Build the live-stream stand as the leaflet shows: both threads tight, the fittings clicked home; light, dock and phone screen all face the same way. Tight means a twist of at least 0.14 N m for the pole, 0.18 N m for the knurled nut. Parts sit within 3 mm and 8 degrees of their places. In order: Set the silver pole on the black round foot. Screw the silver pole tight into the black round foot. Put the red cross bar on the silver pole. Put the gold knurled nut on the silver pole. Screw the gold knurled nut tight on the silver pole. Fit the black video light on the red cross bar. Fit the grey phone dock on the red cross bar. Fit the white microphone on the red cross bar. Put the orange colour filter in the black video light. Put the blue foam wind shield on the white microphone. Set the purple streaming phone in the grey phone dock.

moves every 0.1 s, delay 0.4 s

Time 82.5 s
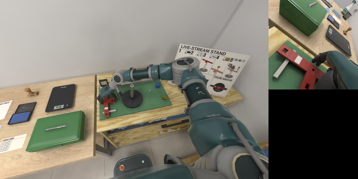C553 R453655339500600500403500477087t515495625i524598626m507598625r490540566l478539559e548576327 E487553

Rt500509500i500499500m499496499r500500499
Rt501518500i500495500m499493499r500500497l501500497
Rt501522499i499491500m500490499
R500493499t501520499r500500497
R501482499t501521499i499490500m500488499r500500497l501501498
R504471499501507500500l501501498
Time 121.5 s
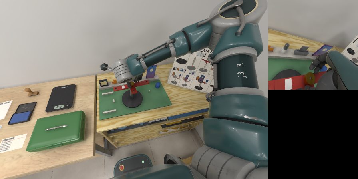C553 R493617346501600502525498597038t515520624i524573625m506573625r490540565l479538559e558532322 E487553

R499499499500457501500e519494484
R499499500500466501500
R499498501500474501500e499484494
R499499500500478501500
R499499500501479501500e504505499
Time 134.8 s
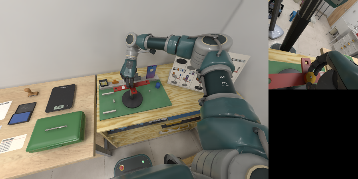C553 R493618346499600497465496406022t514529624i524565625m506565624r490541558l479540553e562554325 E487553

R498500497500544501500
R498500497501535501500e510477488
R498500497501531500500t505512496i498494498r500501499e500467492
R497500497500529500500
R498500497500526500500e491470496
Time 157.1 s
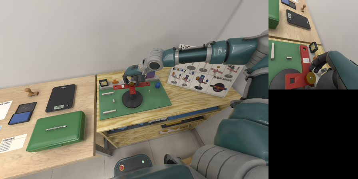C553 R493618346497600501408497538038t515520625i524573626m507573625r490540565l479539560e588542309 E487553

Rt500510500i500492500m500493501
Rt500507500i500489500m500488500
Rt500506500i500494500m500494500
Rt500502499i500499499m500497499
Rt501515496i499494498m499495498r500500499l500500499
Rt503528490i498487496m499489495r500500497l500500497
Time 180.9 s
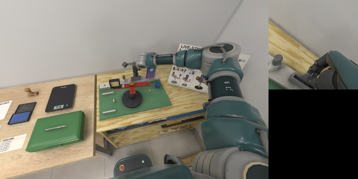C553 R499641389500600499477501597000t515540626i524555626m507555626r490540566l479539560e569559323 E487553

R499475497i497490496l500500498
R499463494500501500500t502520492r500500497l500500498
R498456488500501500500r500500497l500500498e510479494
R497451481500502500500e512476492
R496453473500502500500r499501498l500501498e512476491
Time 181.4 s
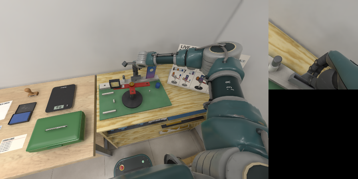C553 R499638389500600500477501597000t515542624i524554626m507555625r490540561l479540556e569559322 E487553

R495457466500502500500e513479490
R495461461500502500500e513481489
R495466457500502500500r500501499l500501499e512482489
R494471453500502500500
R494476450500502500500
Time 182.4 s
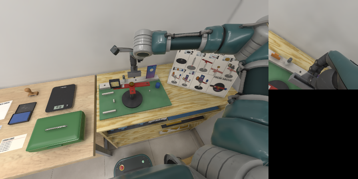C553 R496599357500600502483498599000t515542624i524554626m507555625r490542557l478542551e581538314 E487553

R498511485
hold
hold
hold
R498499498
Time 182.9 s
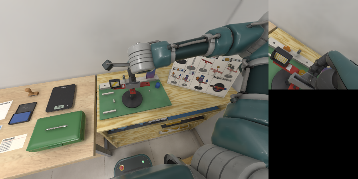C553 R494599337500600502486498599000t515542624i524554626m507555625r490542556l478542551e580535314 E487553

hold
R499502499501501500500
R499506498502502500500
R499508497
R499508498501501501500
R499507498
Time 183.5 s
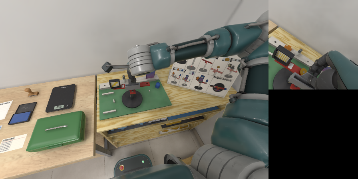C553 R494599336500600501486499599000t515542624i524554626m507555625r490542556l478542551e579535314 E487553

R500506498
R499505499
R499502499
R499500499
hold
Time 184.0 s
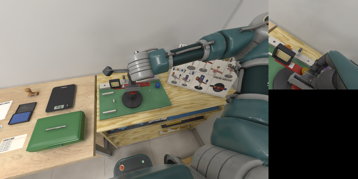C553 R494603336499600503488497599000t515542624i524554626m507555625r490542556l478542551e579537315 E487553

hold
R499503499t505529486i497485493m499485492
R499507499t506538478i495480490m498481489
R499509499t506538477m497481488r500501500
R499509498t506540477m495480488
R499511499500500499500
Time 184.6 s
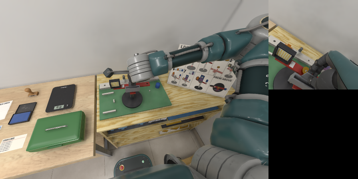C553 R494605336499600503488497599000t515542624i524554626m507555625r490542556l478542551e579538315 E487553

R500514499e498502501
Rt506540476m498481489e499503501
hold
hold
hold
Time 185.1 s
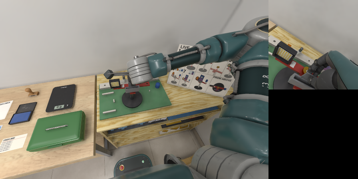C553 R493607337499600504488495599000t515542624i525553625m507554624r490543556l478542551e578540317 E487553

R499509499
R499504499
R499500499
R499497499
R499497498
R499497498
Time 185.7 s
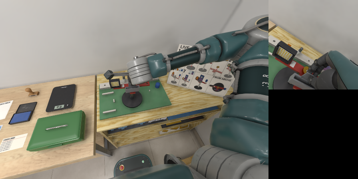C553 R494607337499600505488495599000t515542624i525553625m506554624r490543556l478542551e578539317 E487553

hold
hold
Rt502522491i496490496m499490495
Rt500499500i500499500m500499500
Ri500501500m500501500
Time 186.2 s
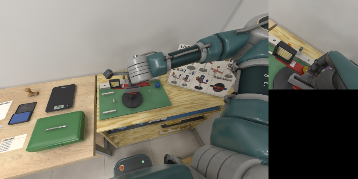C553 R494606336500600503488497599000t515542624i525553625m506554625r490543556l478542551e578538316 E487553

Rt500499500i501501500m500501500
Rt500499499i500502499m500502499
Rt500498499i500503499m500502499
Rt500491499i500509499m500508499r500498503l500499501
Rt500491500i499508500m500508500r500497504l501497503
Ri498505501m500504501r500498506l501498505
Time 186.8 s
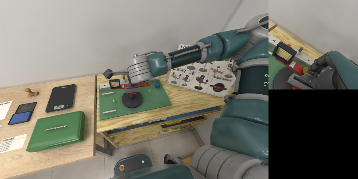C553 R494605336499600504488496599002t515539625i526555626m507556626r490543556l478542551e578538316 E487553

Rl500499503
Rl500500502
Rr500500502l500500502
Rr500500502
Rr500500502
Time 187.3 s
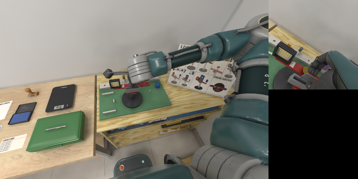C553 R494605336499600503488496599019t515530624i524564625m507564625r490540561l479539555e578538316 E487553

Rr500500502l500500502
R499494499t500494500i500506500m500506500
R499484499t500491500i500510500m500510500
R497477504t500492500
R493476514
R488483528499499500500i500501500e493492501
R483493541497498500500e487497506
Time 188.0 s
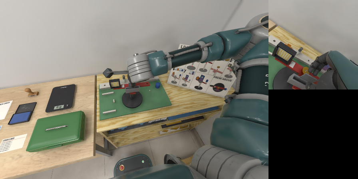C553 R494604336500600503488497599025t515527624i524567625m507567626r490540566l478539559e578538315 E487553

R481504548497497499500e482504511
R481512549498497499500e479510514
R482519547498497500500e478513514
R483525544498497500500e477517514
R484532540498497499500e475520514
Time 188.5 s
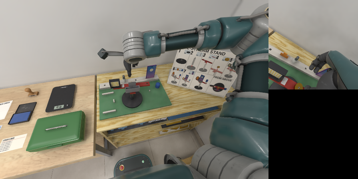C553 R488596351500600500486499599038t515521624i524573625m507573626r490540566l478539559e575533316 E487553

R485539535498497499500e476523513
R488543528499497500500e477526512
R492546520499498500500e482527509
R495543511499498500500
R498534504
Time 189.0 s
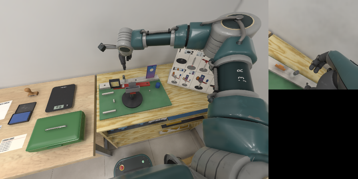C553 R479609374502600495480505598038t515521624i524573625m507573626r490540566l478539559e562540323 E487553

R499521500
R499509499
hold
hold
hold
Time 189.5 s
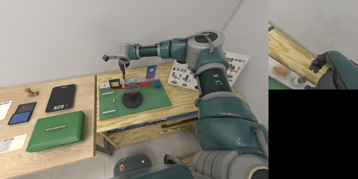C553 R477629382502600492477508597038t515521624i524573625m507573626r490540566l478539559e554552327 E487553

R500512499
R500524499
R499531499e493515502
R499529499
R499525498
R500518498
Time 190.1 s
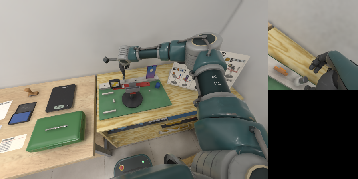C553 R476632383502600493477507597038t515521624i524573625m507573626r490540566l478539559e553555327 E487553

R500509498
hold
hold
hold
R499500499
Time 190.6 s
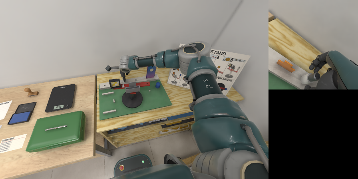C553 R476646382502600493477508597038t515521624i524573625m507573626r490540566l478539559e551562328 E487553

Rt500506500i500494500m500494500
Rt500511500i500489500m500488500
Rt500512500i500488500m500488500
Rt501504499i500498499m499498499l501500500
Rt501510497i499496498m499496497r500500498l501500498
Rt502516495i499493498m499493497r500500497
R500494498i499492498m500492497l501500497
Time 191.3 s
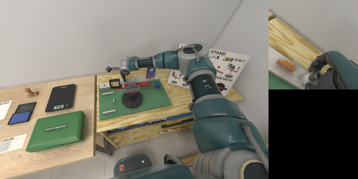C553 R476647382502600493477507597022t515528624i524565626m507565626r490540566l478539559e550562328 E487553

R500485498t501514496i499492498r500500497
R503475495i498491497r500500497l501500497
R510468489500501500500r500500497
R517464483t501515496r500500497l500500498e524477494
R523464479500502500500r500500497l500500498e529476491
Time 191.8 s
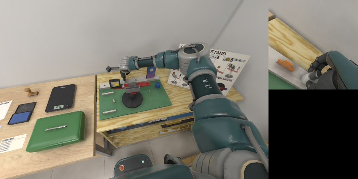C553 R477646382502600493477507597017t515532624i524564625m506563625r490540563l479539557e551562328 E487553

R526465476e532478488
R528467474499502500500
R529468473499502500500r499501499l500501499
R529469473500502500500
R529470472500502499500
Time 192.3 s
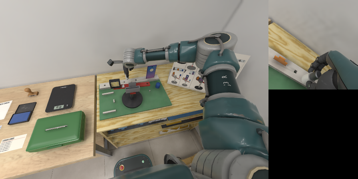C553 R485629375501600493479507598017t515531624i523563625m506563625r491540558l479539553e561552325 E487553

R530472471499503499500t500515495m500493498r500501499l500501499e533489477
R531474471e533490474
R532477471500502500500e534495471
R529485473500502500500r500502499l500501500
R522496479
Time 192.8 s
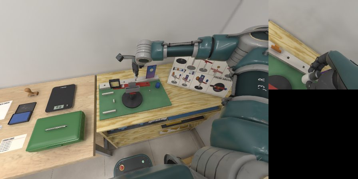C553 R500612362501600494483506598017t515531624i523563625m506563625r490541557l479540552e580544316 E487553

R513504486
R505504494
hold
R499499499
hold
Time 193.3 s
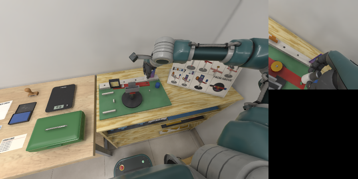C553 R515605350500600494486506599016t514532624i523563625m506563625r490543556l478542551e596543303 E487553

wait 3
R499499498
hold
hold
R500499499
R500500499
R499503498502500499500
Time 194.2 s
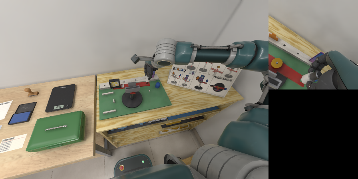C553 R516605349501600493486507599016t514532624i523563625m506563625r490543556l478542551e598544301 E487553

R498507497504500498500
R498508497
R498507498502500499500
R499506499
R499506499
hold
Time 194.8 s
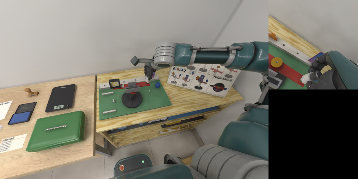C553 R516607349502600496486504599016t514532624i523563625m506563625r490543556l478542551e597544301 E487553

R499501498
hold
hold
hold
R499503499t502519493i499490497m499491496
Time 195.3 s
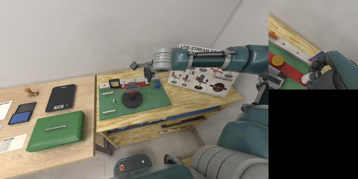C553 R516610349503600498486503599016t514532624i523563625m506563625r490543556l478542551e597545302 E487553

R499507499t504530487i498484494m499485493
R499508498t504533485i497482494m499483492
R500508498t504534484i497481493m500482492
R500510497
R500512497t505532485m499483492
R499512497t505531486i496484494m498484493
Rt504529487m498485493
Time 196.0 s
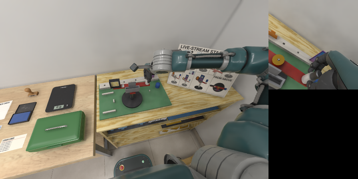C553 R516612349503600498486502599015t514533623i524563625m506563625r490543556l478542551e597546303 E487553

Rt505528488i497485495
hold
Rt505530487i498484494m500484493
Rt506531486
R500507497e501498499
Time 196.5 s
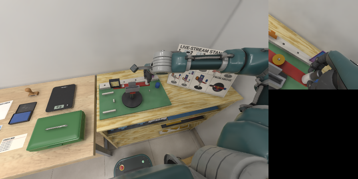C553 R516613350502600499486501599015t513533623i523563625m505562624r490543556l478542551e597547304 E487553

R500503497
R499499498
R499496497
R499496497
Rt504530487m500485493
Rt504529488i497484495
Rt504528489i497485495m500485494
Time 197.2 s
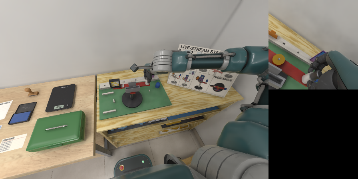C553 R516612349503600498486502599015t514533623i524562625m505562625r490543556l478542551e597546303 E487553

Rt503521492i497488496m500489495
Rt501507498i499496499m500496499
Rt500499500i500500499m500500499
Rt500499500i500501500m500501500
Rt500498499i500501499m500501499
Rt500498500i500501500m500501500
Rt500493500i500504499m500504499r500499501l500499501
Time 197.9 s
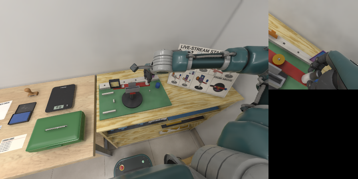C553 R516612348503600498486503599016t514533624i524564626m505564625r490543556l478542551e597546302 E487553

Rt501491501i499508500m500508500r500499502l500500503
Ri499507500m501507500r500498506l500499504
Ri499502500m501502500r500499504
Ri500499500l501498504
Rr500498503
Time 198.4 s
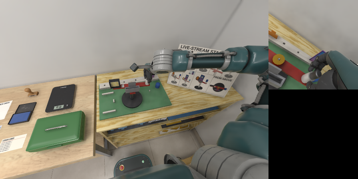C553 R516611348503600498486503599023t514529624i525567625m505567625r490543556l478542551e597545302 E487553

Rr500498503l501499503
Rr500499503
Rl500500502
R499498499t500502500i500498500m500498500r500501502
R499490499t500505500i500496500m500495500
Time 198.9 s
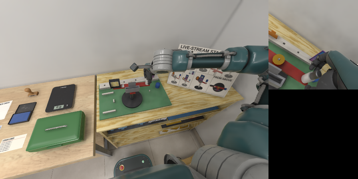C553 R516611348503600498486503599036t515522624i524572625m506572625r490540562l479539557e597545302 E487553

R499481499i500496500
R500476498t500501500i500499500m500499500
R499476498t501510498i499495499m500495499r500500499l500500499
R493478502t500501500i500499500m500498500r499500500l501500500
R484483507t501508498i499496499m500496499r500500499l500500499
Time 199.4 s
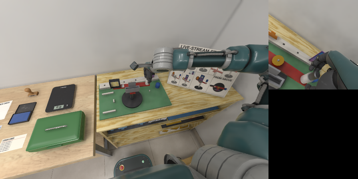C553 R516609348503600498486502599030t515525624i524569625m506569625r490540566l479539560e597545302 E487553

R471496514499499500500t502517495i499491498m499492497r500500497l500500497e477489520
R461508519499498500500t500497501i500500501m500501501r500500501l500500501e466492528
R457516522499498500500l500500501e461498530
R457520522r500500502e461503528
R459523521500498501500m500502500e461507525
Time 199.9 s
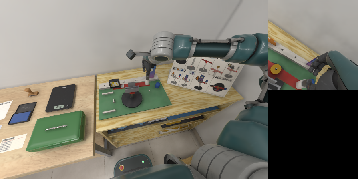C553 R511598351503600498486503599017t515532623i523565624m506564624r490540565l479539559e595541303 E487553

R459523520499498501500
R460524521499498501500
R460526521500498501500
R461528520500498500500
R462529519500498500500
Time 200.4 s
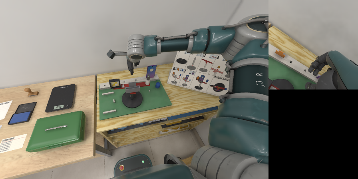C553 R490608362503600495482505598023t515528624i523566626m506566625r490540566l478539559e575539318 E487553

R463531519500498501500e460520510
R466532517500498501500e462520507
R475530513
R484525508
R493515503
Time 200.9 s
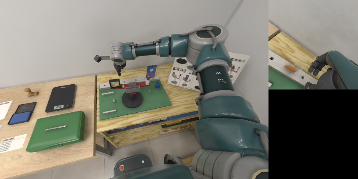C553 R469623373502600493479508597024t515527624i523566626m506566625r490540566l478539559e553548327 E487553

hold
hold
R500499499500500500500
hold
hold
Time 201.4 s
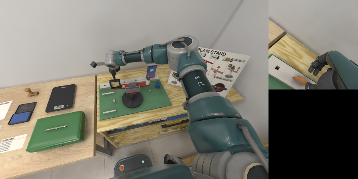C553 R460636378502600492477508597024t515527624i523566626m506566625r490540566l478539559e539557329 E487553

hold
hold
R499511497
R499521497500499500500
R500524497
R500517499
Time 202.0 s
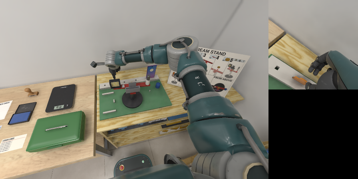C553 R460636378502600492477508597024t515527624i523566626m506566625r490540566l478539559e539557329 E487553

R500509499
hold
R499500498
hold
hold
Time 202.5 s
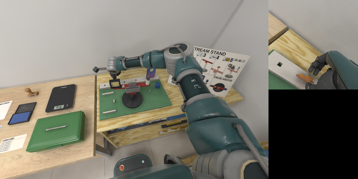C553 R460645378502600492476508597024t515527624i523566626m506566625r490540566l478539559e538563329 E487553

hold
Rt500506500i500494500m500495500
hold
Rt500506500i500494500m500495500
Rt500505500i500494500m500495500
Rt500504500i500494500m500495500
Rt500505500i500493499m500495500
Rt500505500i500494499m500495500
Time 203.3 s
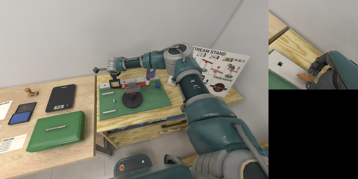C553 R460645378502600492476508597016t515532624i524562626m506563625r490540566l478539559e538563329 E487553

Rt500505500m500495500
R500494499t500500499i500499500m500495500
R500484499t500507497i499496498m500498498r500500499e502488500
R500474497t501514495i498493497m500496497r500500497l501500497
R500466494501501500500t502520493i498492497m499495496
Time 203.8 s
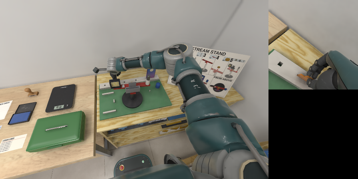C553 R460645378502600492476508597002t515538625i524554626m506555625r490540566l478539559e538563329 E487553

R501460488t502518493r500500497
R503454481502501500500t502516494i497491497m499493496r500500497l501501498e515471497
R505452475503502500500i497491496m500492496l501501498
R506452472503502500500r500500497l500500498
R506454470502502500500r500500497l500500498
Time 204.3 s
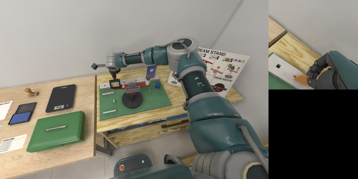C553 R460636377502600493477507597000t515540624i524552625m506554625r490540563l479539557e540557329 E487553

R507455469502502500500e515473492
R507457466502501500500r500501498l500501498e514472491
R507458464503501500500e513474490
R508461462503502500500e512476490
R509466459502502500500r499501499l500501499e510478490
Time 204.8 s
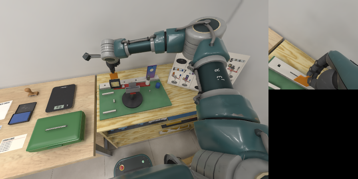C553 R463611366500600498480502598000t515540624i523553625m507554625r490540559l479540554e548542327 E487553

R507479463501501500500
R505498473501501500500
R502509485r500501499
R500507493
hold
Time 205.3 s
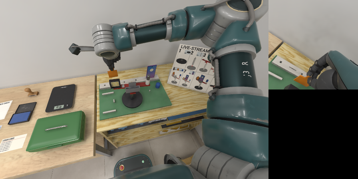C553 R468590347500600503483496598000t515540624i523553625m507554625r490541557l478541552e555528322 E487553

hold
hold
hold
R499500499
hold
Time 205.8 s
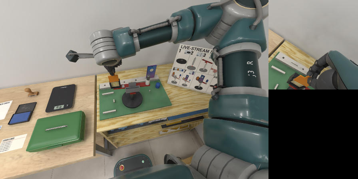C553 R470590340500600504483496599000t515540624i523553625m507554625r490542556l478542551e556528321 E487553

R498500499
R498500499
R499500499
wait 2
R499503499500504500500
R499506501500507501500
R498506502
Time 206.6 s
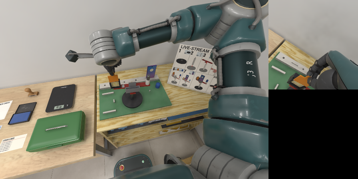C553 R469590340500600504483496599000t515540624i523553625m507554625r490542556l478542551e556528321 E487553

R499504502
R499505500
R500506499
R499504498
hold
